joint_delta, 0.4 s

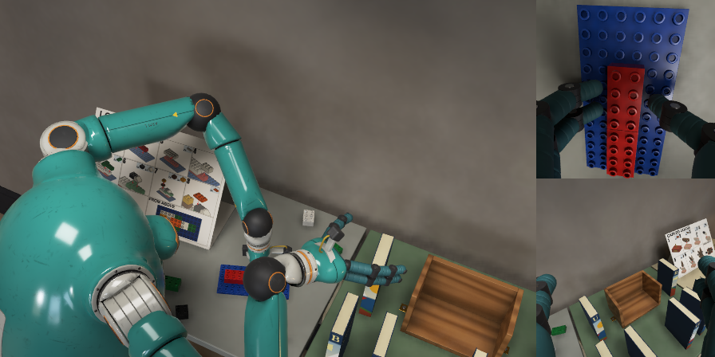R joints 27 74 44 135 -113 83 -52, 428 -381 536, 98 7 -21, 6 -100 -4, 126, tips 0 -75 146, 12 74 147, -12 74 147. L joints 108 22 -113 92 -91 54 -30, 430 -10 30, 11 5 -99, -53 -84 -10, 41, tips 0 29 145, 12 -29 147, -12 -29 147. Torso joints 469. Base. Camera -168 -971 1439, 39 62 -68, 87 -48 6

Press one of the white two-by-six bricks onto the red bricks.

R502502502500502501501500 L539540494580441452562510t500505501i500495500m500495500 T499 B500500500
